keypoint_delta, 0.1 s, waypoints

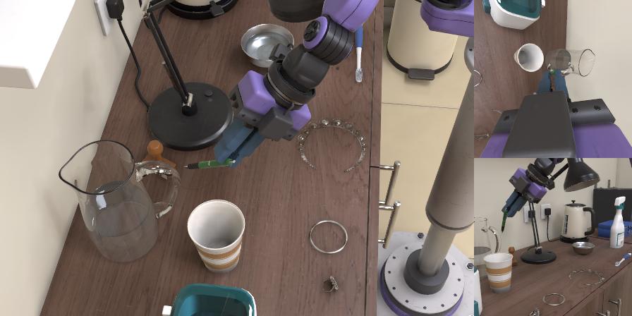R -50 724 541, -62 76 -22, -77 -64 -6, 11. Camera 980, -4 80 59, 100 5 0

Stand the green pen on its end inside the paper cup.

R485497497505497485519514491
